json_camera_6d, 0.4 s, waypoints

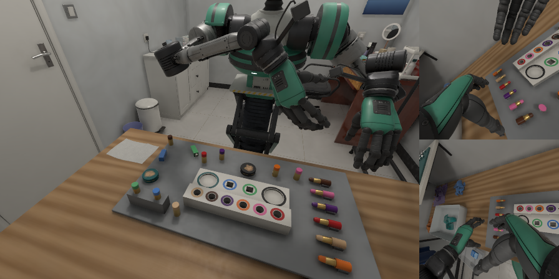R 265 -91 446, 91 22 36, -13 96 -24, 96, tips 15 -12 123, 21 106 124, 4 106 125, -13 107 122, -28 104 102. L 379 27 500, 1 81 59, 31 -56 76, 96, tips 15 12 123, 21 -106 124, 4 -106 125, -13 -107 122, -28 -104 102. Base. Camera 1292, 0 -81 -59
{"right": {"position": [0.265, -0.091, 0.446], "rotation": [0.398, -0.171, -0.901, -0.134, 0.961, -0.242], "gripper": 0.096, "thumb": [0.015, -0.012, 0.123], "index": [0.021, 0.106, 0.124], "middle": [0.004, 0.106, 0.125], "ring": [-0.013, 0.107, 0.122], "little": [-0.028, 0.104, 0.102]}, "left": {"position": [0.379, 0.027, 0.500], "rotation": [-0.950, -0.180, 0.254, 0.311, -0.565, 0.764], "gripper": 0.096, "thumb": [0.015, 0.012, 0.123], "index": [0.021, -0.106, 0.124], "middle": [0.004, -0.106, 0.125], "ring": [-0.013, -0.107, 0.122], "little": [-0.028, -0.104, 0.102]}, "base": [0.000, 0.000, 0.000]}

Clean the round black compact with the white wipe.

{"right": {"position": [0.204, -0.112, 0.360], "rotation": [-0.372, 0.209, -0.904, 0.323, 0.943, 0.085], "gripper": 0.096, "thumb": [0.015, -0.012, 0.123], "index": [0.021, 0.106, 0.124], "middle": [0.004, 0.106, 0.125], "ring": [-0.013, 0.107, 0.122], "little": [-0.028, 0.104, 0.102]}, "left": {"position": [0.379, 0.027, 0.500], "rotation": [-0.950, -0.180, 0.254, 0.311, -0.565, 0.764], "gripper": 0.096, "thumb": [0.015, 0.012, 0.123], "index": [0.021, -0.106, 0.124], "middle": [0.004, -0.106, 0.125], "ring": [-0.013, -0.107, 0.122], "little": [-0.028, -0.104, 0.102]}, "base": [0.000, 0.000, 0.000]}
